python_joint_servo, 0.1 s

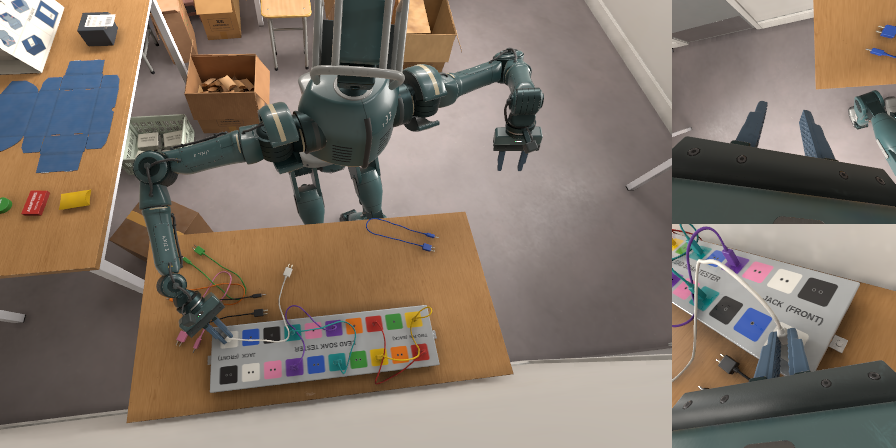R joints 100 98 -123 89 -34 31 -75, 443 -531 66, 73 33 -60, 42 -91 0, 11. L joints 103 98 -72 135 -88 101 0, 316 398 256, 35 13 -93, -53 -79 -30, 42. Torso joints 304. Base. Camera 621 -312 1045, -36 19 -91, 37 93 4
right.servo_j([1.740, 1.719, -2.154, 1.556, -0.595, 0.545, -1.301])
right.gripper.move(0.011)
left.servo_j([1.798, 1.714, -1.263, 2.363, -1.532, 1.761, 0.004])
left.gripper.move(0.042)
torso.move(0.304)
base.move(0.000, 0.000, 0.000)

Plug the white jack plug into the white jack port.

right.servo_j([1.736, 1.726, -2.139, 1.562, -0.614, 0.552, -1.285])
right.gripper.move(0.025)
left.servo_j([1.797, 1.719, -1.264, 2.366, -1.533, 1.757, 0.001])
